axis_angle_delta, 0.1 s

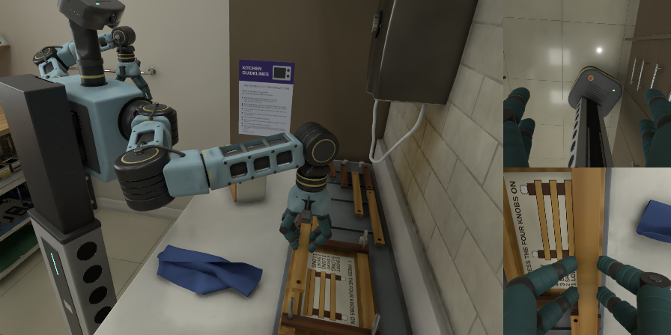R 116 -643 113, 0 0 -100, -43 90 0, 15, tips 19 -15 130, 19 16 130, -19 16 130, -19 -15 130. L 322 260 222, 0 0 -100, 48 -88 0, 112, tips 19 66 131, 19 -66 131, -19 -66 131, -19 66 131. Base. Camera -402 -896 563, 71 55 -45, 62 -79 2

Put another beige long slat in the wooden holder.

right position: -2.3 -0.1 -0.4; rotation: 0.11 0.99 0.04 0.4; gripper: 0.1; thumb: 0.0 2.0 -0.9; index: 0.0 -3.3 -1.9; middle: 0.0 -3.2 -1.8; ring: 0.0 3.2 -1.8
base: 0.0 0.0 0.0
